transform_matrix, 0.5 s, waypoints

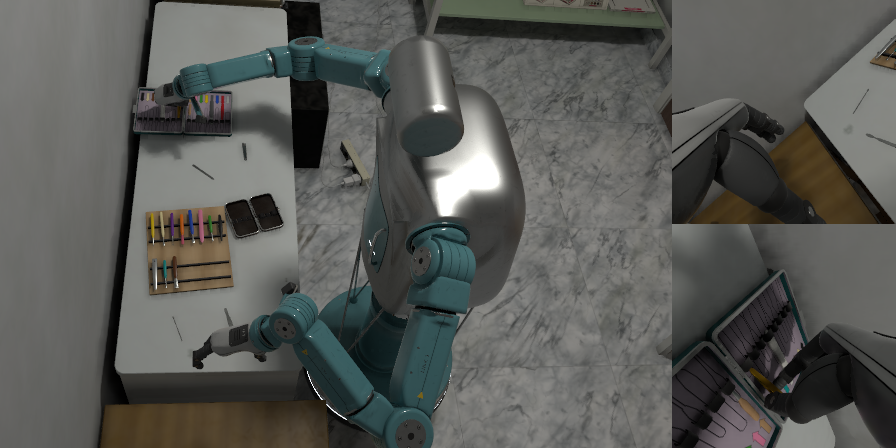R 603 -468 206, -23 -51 -83, 97 -16 -17, 0, tips 15 35 124, 16 56 126, 7 44 70. L 465 322 334, 0 0 -100, -100 0 0, 96, tips 15 12 123, 21 -106 124, 4 -106 125. Base. Camera 471 874 1598, -15 -56 -82, -99 9 13
right matrix: 0.045 0.971 -0.233 0.603 0.845 -0.162 -0.510 -0.468 -0.533 -0.174 -0.828 0.206; gripper: 0.000; thumb: 0.015 0.035 0.124; index: 0.016 0.056 0.126; middle: 0.007 0.044 0.070
left matrix: 0.000 -1.000 0.002 0.465 -1.000 0.000 0.001 0.322 -0.001 -0.002 -1.000 0.334; gripper: 0.096; thumb: 0.015 0.012 0.123; index: 0.021 -0.106 0.124; middle: 0.004 -0.106 0.125
base: 0.000 0.000 0.000

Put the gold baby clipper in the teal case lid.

right matrix: 0.005 0.978 -0.209 0.603 0.846 -0.116 -0.520 -0.459 -0.533 -0.174 -0.828 0.207; thumb: 0.015 0.040 0.123; index: 0.017 0.053 0.125; middle: 0.007 0.044 0.071
left matrix: 0.000 -1.000 -0.001 0.464 -1.000 0.000 0.001 0.322 -0.001 0.001 -1.000 0.334
